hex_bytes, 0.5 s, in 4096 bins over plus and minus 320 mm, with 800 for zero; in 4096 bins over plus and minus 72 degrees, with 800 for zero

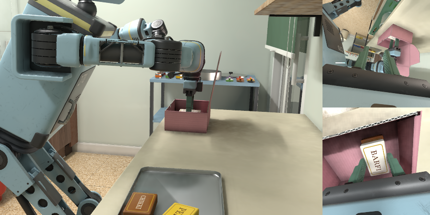R 118 301 1370, -2 100 1, 19 -1 98, 52. L -16 122 1632, -3 64 -77, 100 4 0, 36. Base. Camera 1168, 0 21 98, 100 -2 0

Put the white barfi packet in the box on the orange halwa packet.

800800800800800800595800800800800800800AC0800800800
